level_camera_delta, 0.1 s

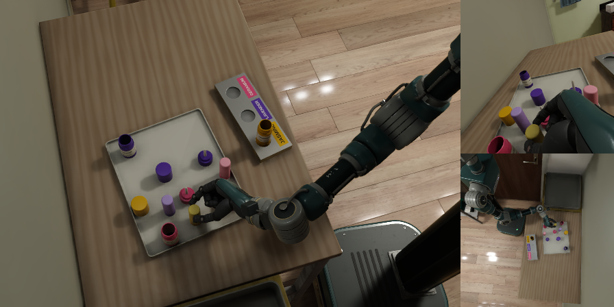R -52 1005 384, -79 58 -20, -24 0 97, 13, tips 15 27 125, 15 66 126, 6 44 74, -10 40 66, -21 39 60. Camera 1896, 2 89 46, 100 -2 0

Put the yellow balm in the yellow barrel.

R500500500500500500487t500503499i500495498m500500500r500500500l500500500
